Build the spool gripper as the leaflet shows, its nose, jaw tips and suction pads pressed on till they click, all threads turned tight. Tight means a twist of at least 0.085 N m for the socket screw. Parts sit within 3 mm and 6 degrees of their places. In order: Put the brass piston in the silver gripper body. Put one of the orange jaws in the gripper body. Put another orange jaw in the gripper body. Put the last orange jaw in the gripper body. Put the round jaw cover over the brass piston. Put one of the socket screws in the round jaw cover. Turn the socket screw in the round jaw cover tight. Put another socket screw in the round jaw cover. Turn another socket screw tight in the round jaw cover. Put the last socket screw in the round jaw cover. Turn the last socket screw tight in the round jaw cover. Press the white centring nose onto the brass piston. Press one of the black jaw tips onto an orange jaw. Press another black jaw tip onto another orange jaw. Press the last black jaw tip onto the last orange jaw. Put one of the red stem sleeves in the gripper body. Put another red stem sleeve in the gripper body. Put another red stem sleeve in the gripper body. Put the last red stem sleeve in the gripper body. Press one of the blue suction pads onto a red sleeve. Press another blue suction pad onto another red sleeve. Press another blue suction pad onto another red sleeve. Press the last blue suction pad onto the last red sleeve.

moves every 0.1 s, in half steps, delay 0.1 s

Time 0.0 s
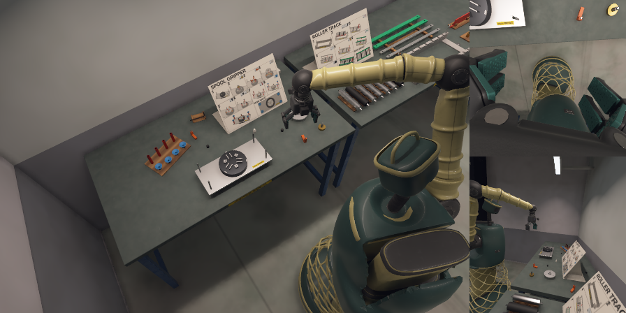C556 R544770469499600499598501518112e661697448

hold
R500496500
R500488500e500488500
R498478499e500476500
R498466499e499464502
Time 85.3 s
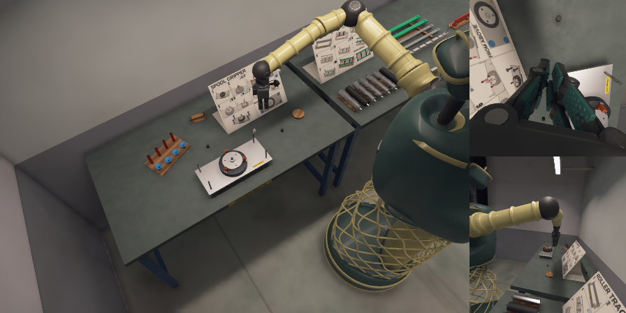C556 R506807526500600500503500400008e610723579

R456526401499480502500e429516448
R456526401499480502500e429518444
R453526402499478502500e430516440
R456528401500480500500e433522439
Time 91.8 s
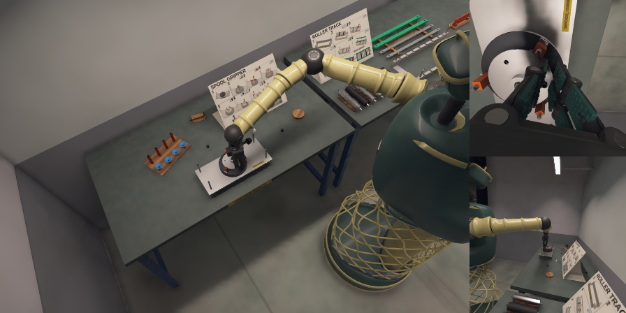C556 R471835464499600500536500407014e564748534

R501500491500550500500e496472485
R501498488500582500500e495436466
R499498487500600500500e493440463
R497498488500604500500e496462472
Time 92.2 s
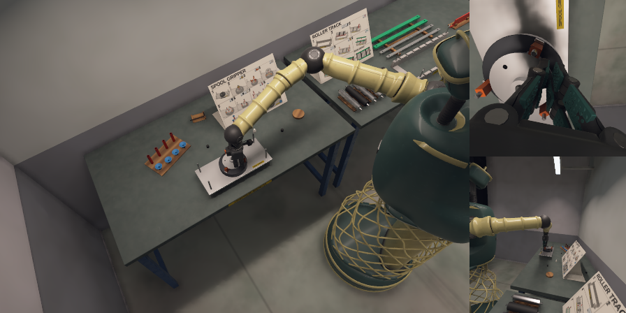C556 R472835462500600500496500400008e563739529

R495498489502604501500e495476476
R491500491502606501500e494478474
R490498493499608502500e494476474
R489498495500610503500e496474472
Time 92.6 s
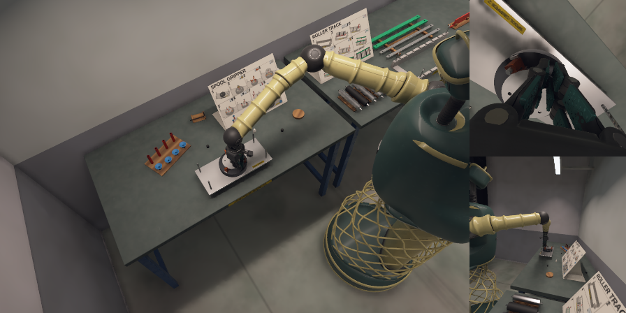C556 R471835460500600500433500426008e562735525

R488500496502610501500e495476469
R488498499502610501500e495476469
R489498502502606501500e499476474
R489498505502608501500e497476470
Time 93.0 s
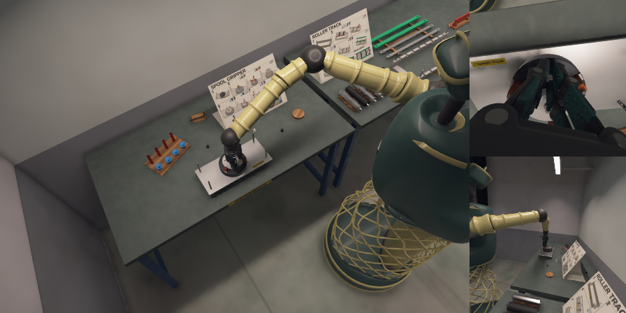C556 R468835459500600500400500508008e561729517

R490498507502612501500e498474469
R490498510502608501500e500472470
R493498510502590501500e499476474
R497498508502562501510e499484482
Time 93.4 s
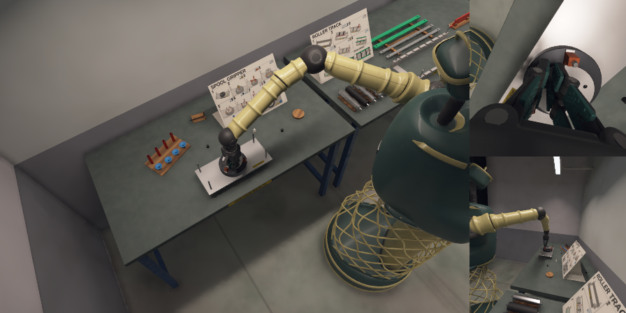C556 R466835460500600499431501572008e560726513

R500498503502512501506e501494496
R504498495502462501500
R507498490503422500500
R509500487501396498500e500526524
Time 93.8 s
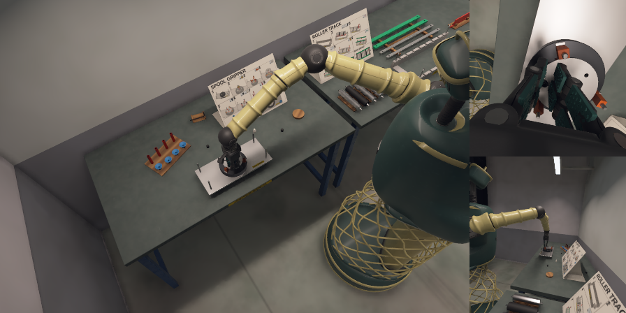C556 R466835460500600500435500576014e560725512

R511500491500388500500e501528533
R514500498500388500500e504526535
R517500497501388498500e506532539
R514500501501390498500e506534539
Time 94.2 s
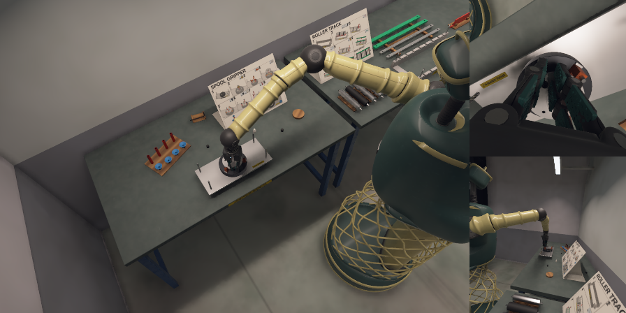C556 R468835459500600500400500502014e561731520

R515502503498390499500e505526534
R511500508498390499500e507524532
R511498508501392498500e507522527
R509500511501396498500e507520525
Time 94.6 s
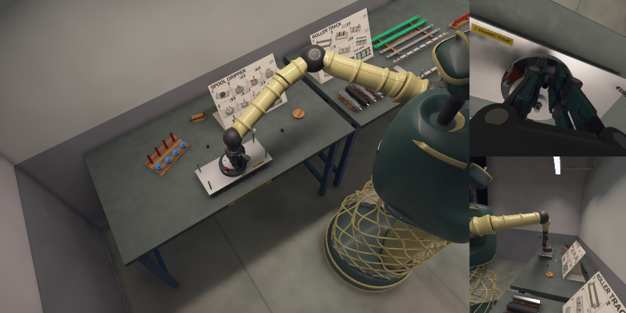C556 R471835460500600500424500435014e562735525

R505500511500396500500e507520525
R502502511498396499500e507526525
R499500512498398499500e505560534
R497502510501412498500e504564528
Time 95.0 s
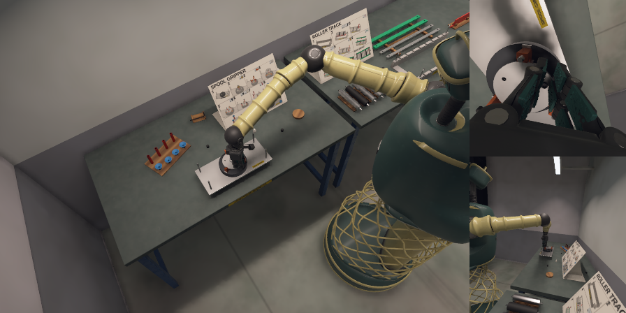C556 R472835462500600500501500400014e564744533

R497504510501432498486e504542518
R498500503500478500500
R501498496500530500500
R500498490502570501500e496448475
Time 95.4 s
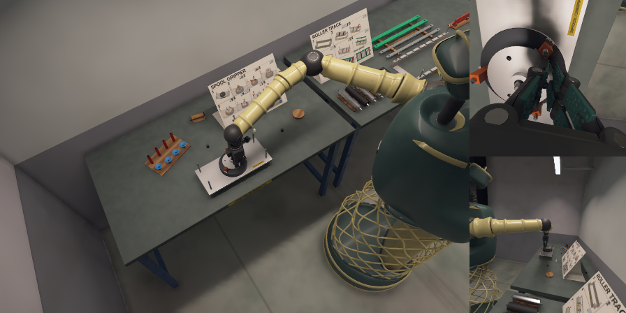C556 R472835464500600500534500406009e564749534

R499498487500592503500e495432466
R497498488500602503500e496452472
R495498489500604500500e495470476
R493498490499604502500e495474476
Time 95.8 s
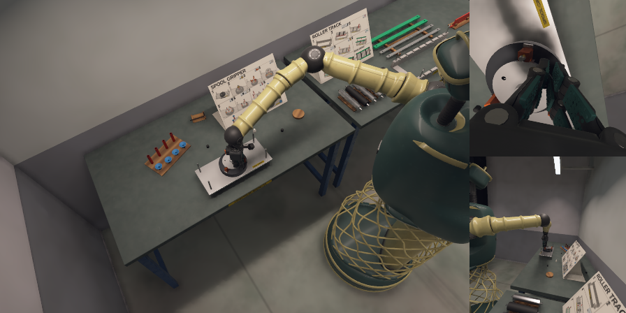C556 R472835461500600500467500406008e563738528

R491498491500608503500e493478475
R490498493502610501500e494478474
R488498496502608501500e494478474
R487498498500608503500e494478474
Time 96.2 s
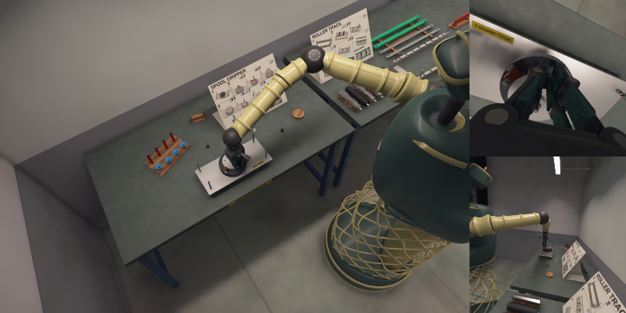C556 R470835459501600500409500458008e561734522

R487498501500608503500e494476471
R488498503502608501500e497476473
R490498507502612501500e497474473
R490498510502612501500e498472472
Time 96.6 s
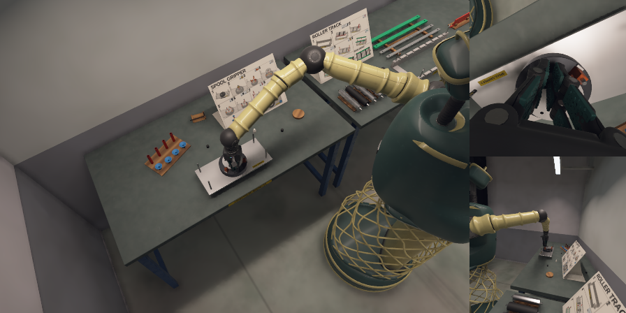C556 R467835459500600499407501538008e560730517

R493498510502602501500e499476474
R496498509502580501500
R500498507503552500500
R501498506503522500500
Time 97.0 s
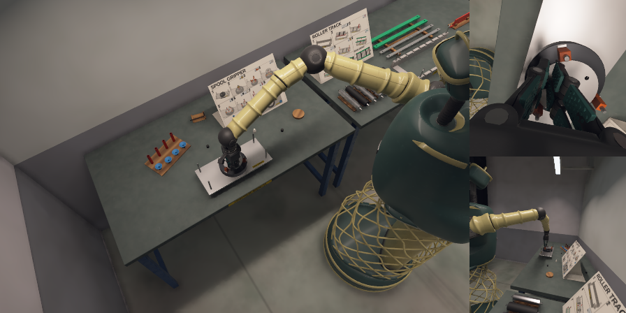C556 R465835461500600499452501588008e560726513

hold
hold
R504498498501474498510
R506498495501446498505
